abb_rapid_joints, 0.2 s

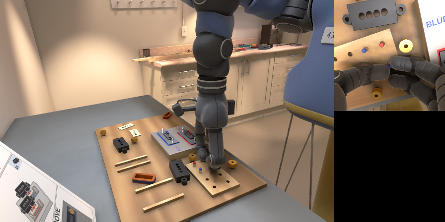R joints 116 21 -119 133 -61 6 -55, 522 -39 19, 0 0 -100, -31 -95 0, 0, tips 0 -11 158, 15 11 160, -15 9 160. Torso joints 607. Camera 749 333 319, -30 -89 -36, -94 34 -6
MoveAbsJ [116.5,21.3,-118.9,133.0,-60.5,5.8,-54.9], vmax, fine, tool0;
g_MoveTo 0.0;
Set_thumb [0.0,-11.0,158.3];
Set_index [15.2,10.8,159.9];
Set_middle [-15.2,8.8,159.5];
Set_torso [607.5];

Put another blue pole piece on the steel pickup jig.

Set_thumb [0.0,-8.9,157.7];
Set_index [15.2,8.9,159.4];
Set_middle [-15.2,9.0,159.4];
